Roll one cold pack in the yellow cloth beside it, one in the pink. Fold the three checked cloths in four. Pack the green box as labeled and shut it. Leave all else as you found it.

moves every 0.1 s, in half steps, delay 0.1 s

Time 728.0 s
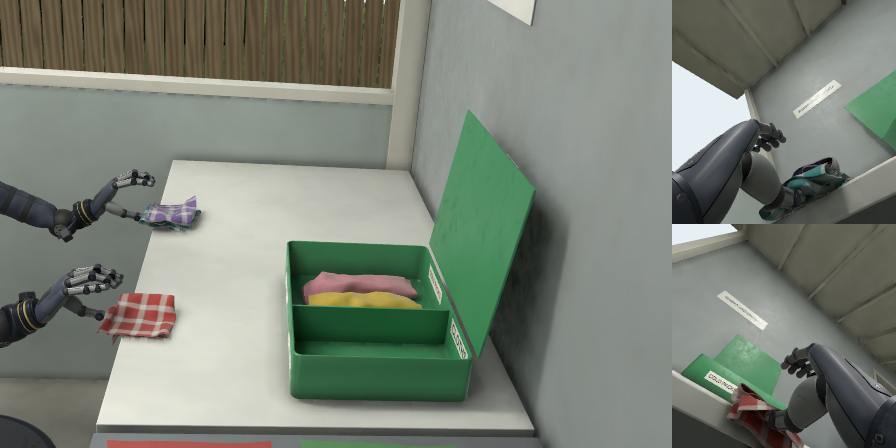C523 R405692601598519509519402502065t515507624i521586626m504586625r487587621l473589609e330661536 L396691722599513509487599499075t515498624i521408625m504408625r487407621l472407607e278672708

R520494503499498510500 L516496501500500503500
R520494503499498510500 L517496500500500503500
R518496501499500510500e514492492 L516496501500500503500
R517496503500500508500 L516498501500500503500
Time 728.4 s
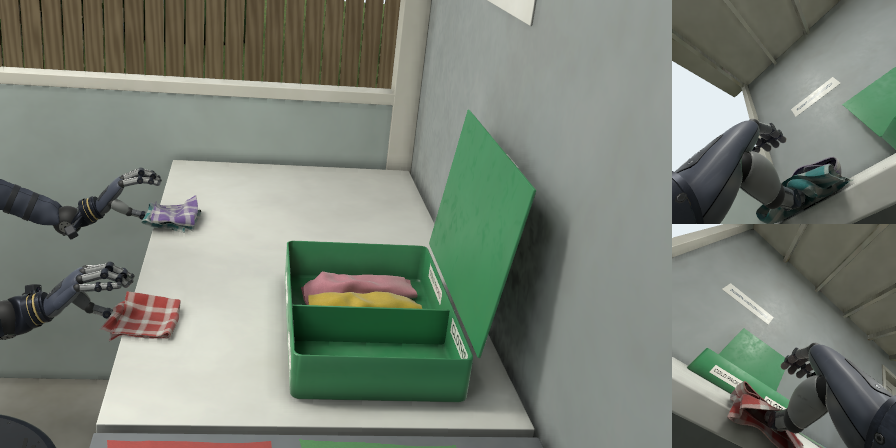C523 R409691601596526509526404503065t515507624i521586626m504586625r487587621l473589609e332659534 L400690722598515509485599498075t515498624i521408625m504408625r487407621l472407607e279672708

R513498501501500507500 L513498501500500503500
R511498500500500506500 L508498500
L504500501
L501500501
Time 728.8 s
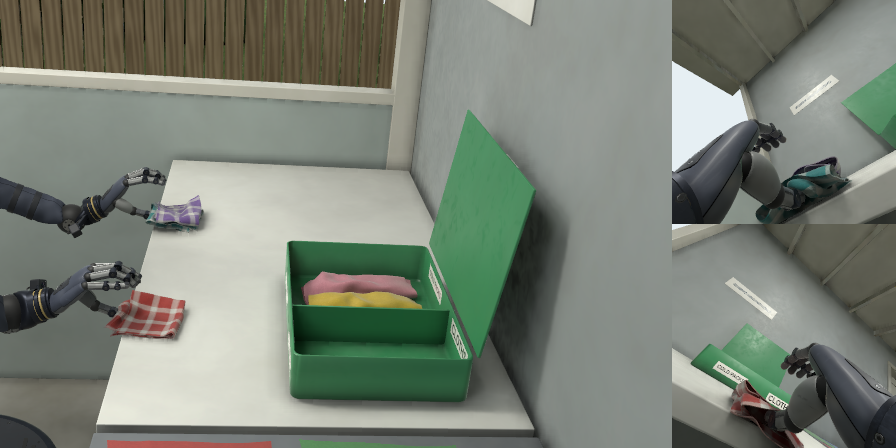C523 R412691602595531509531405503065t515507624i521586626m504586625r487587621l473589609e334658533 L402690723598517509483599498075t515498624i521408625m504408625r487407621l472407607e281673709

hold
hold
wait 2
R500502500t500507500i500496500m500495500r500495500l500497500 L503500500499500507500t500495500i500504500m500505500r500506500l500510502
R500504500l500497500 L506500500499500513500
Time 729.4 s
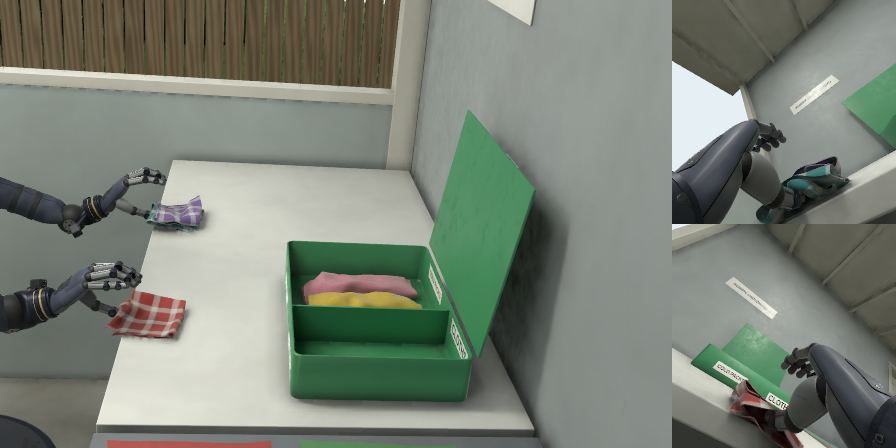C523 R412691602595531509531405503063t515508624i521586626m504586625r487586621l473588610e334658533 L402690723598519509481598498074t515498624i521409625m504409625r487408621l472409608e280673709

R499506501500500503500i500496500m500495500r500495500l500498500 L506502500499500518500t500495500i500505500m500505500r500506500l500509501
R499506501t500505500i500495500m500495500r500495500l499502499 L507504501499500524500t500495500i500505500m500505500r500506500l500506500
R499504501500500503500t500504500i500495500m500495500r500495500l499503498 L507504501497500525500t500495500i500505500m500505500r500505500l500505500
R500504500t500504500i500495500m500495500r500495500l499506498 L508502500499500524500t500495500i500505500m500505500r500505500l500505500
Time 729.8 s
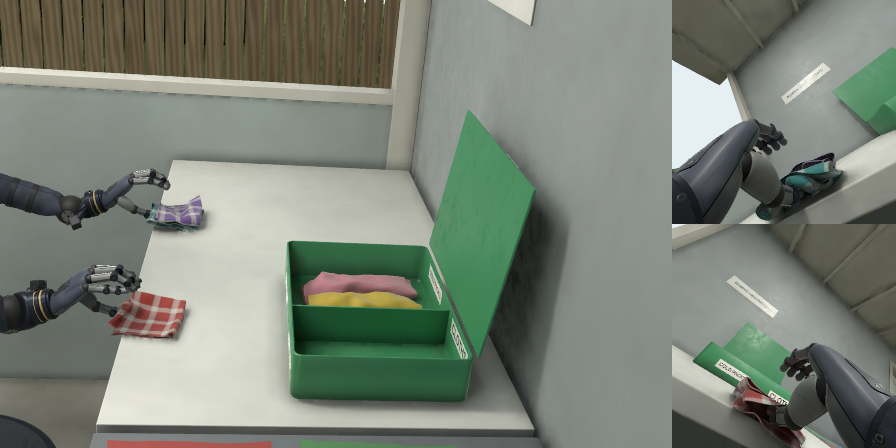C523 R412692602594532509532405503050t515515624i521580626m504579625r487580621l474582611e334658533 L403691723594532509468595497062t515492624i521415625m504415625r487416621l473419609e278672710

R499506499500500503500t500503500i500495500m500495500r500495500l499508498 L507504499499500524500t500495500i500505500m500505500r500505500l500505500
R499506499t500504500i500495500m500495500r500495500 L506504500497500525500t500496500i500505500m500505500r500505500l500505500
R497504500500500503500i500495500m500495500r500495500 L506504500497500525500t500496500i500505500m500505500r500505500l500505500
R499504501t500504500i500494500m500495500r500495500 L506504500499500524500t500496500i500505500m500505500r500505500l500505500
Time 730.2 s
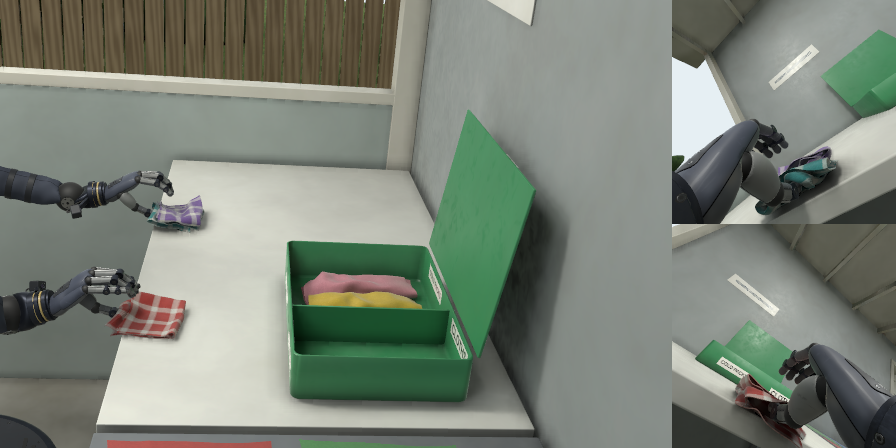C523 R412694602594534509534406503040t515519624i521574626m504573625r487574621l473589609e333658533 L405693723587549508451587495051t515487624i521421625m504421626r487422621l473425609e275671711

R499506501500500503500t500503500i500494500m500495500r500496500 L504504501499500524500t500496500i500505500m500505500r500505500l500505500
R500506500t500503500i500494500m500495500r500496500 L504504501497500525500t500496500i500505500m500505500r500504500l500505500
R499506499500500503500t500503500i500494500m500495500r500496500 L504504501497500525500t500495500i500505500m500505500r500505500l500505500
R497506500t500503500i500494500m500495500r500496500 L504504501499500524500t500495500i500505500m500505500r500504500l500505500
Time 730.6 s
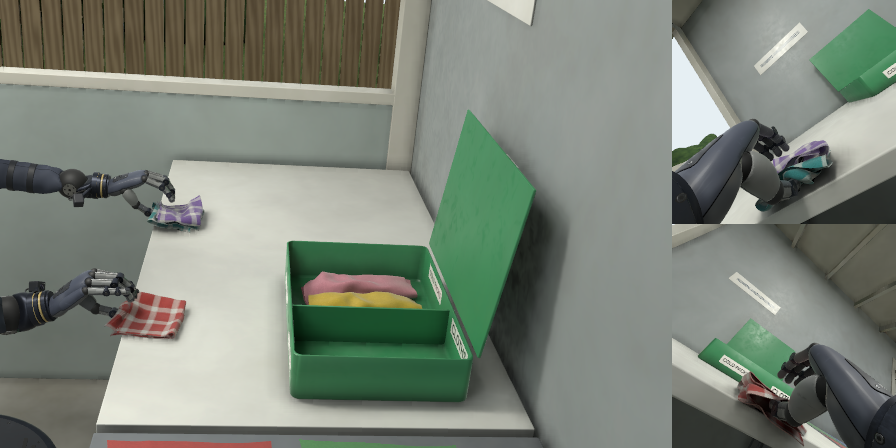C523 R411695602593536509535407503030t515522624i521567626m504567625r487569621l472590609e333658533 L405694723576564507436576494041t515482624i521427625m504427626r488427621l473431609e275670713

R497504500497500503500t500503500i500494500m500495500r500496500 L503504500499500518500t500495500i500505500m500505500r500504500l500505500
R497504500t500503500i500494500m500495500r500496500 L503502500499500516500t500495500i500505500m500506500r500504500l500505500
R499504499t500503500i500494500m500495500r500496500 L500502500t500495500i500505500m500506500r500504500l500505500
R497506500501500501500t499503500i500494500m500495500r500496500 L497502500t500495500i500506500m500506500r500504500l500505500
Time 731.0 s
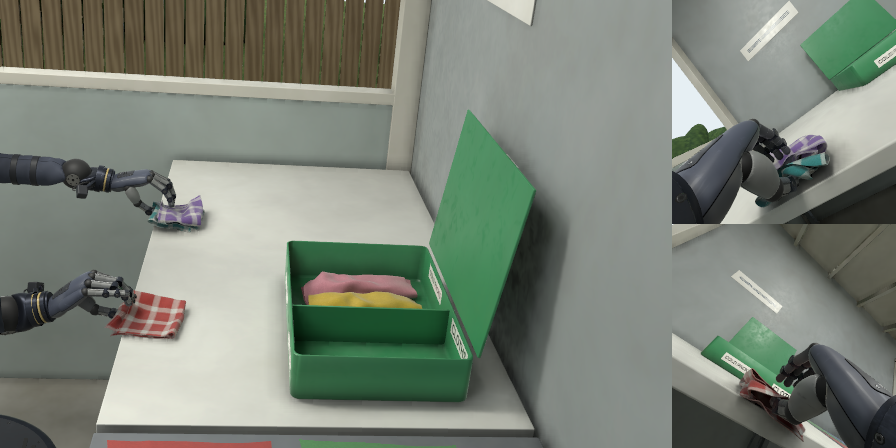C523 R411696602592537509537407504020t516526624i521560626m504561625r487564621l472590609e333658533 L406695723567574506426567493029t515477624i521433626m504434626r488433621l473437609e276670715

R497506500t499504500i500494500m500495500r500496500 Lt500495500i500506500m500506500r500504500l500505500
R497506500i500493499m500495500r500496500 L497504500t500495500i500506500m500506500r500504500l500505500
R497504500t500504500i500493499m500495500r500495500 L497504500t500495500i500506500m500506500r500504500l500505500
R497504500t500504500i500494499m500495500r500495500 Lt499495500i500506500m500506500r500504500l500505500
